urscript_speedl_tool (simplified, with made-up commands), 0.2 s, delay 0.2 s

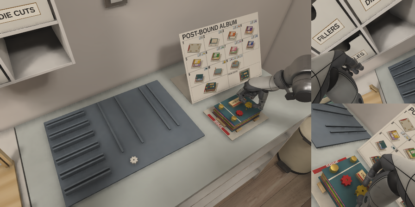R 363 613 553, 2 100 -2, -80 3 60, 10, tips 17 32 122, 18 69 123, 7 47 75, -11 45 66. L -336 307 265, 0 100 0, 65 0 -76, 104, tips 9 10 133, 25 -112 135, 7 -113 135, -11 -113 131. Base. Camera 1473, 0 74 67, 100 0 0

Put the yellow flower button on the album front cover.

right: speedl(in_tool([0.002, 0.000, 0.028, 0.00, 0.00, 0.00]), a=5)
right: rq_move(255)
right: set_thumb([0.000, 0.000, 0.000])
right: set_index([0.000, 0.000, 0.000])
right: set_middle([0.000, 0.000, 0.000])
right: set_ring([0.000, 0.000, 0.000])
left: speedl(in_tool([0.000, 0.000, 0.000, 0.00, 0.00, 0.00]), a=5)
left: rq_move(0)
left: set_thumb([0.000, 0.000, 0.000])
left: set_index([0.000, 0.000, 0.000])
left: set_middle([0.000, 0.000, 0.000])
left: set_ring([0.000, 0.000, 0.000])
set_base([0.000, 0.000, 0.00])
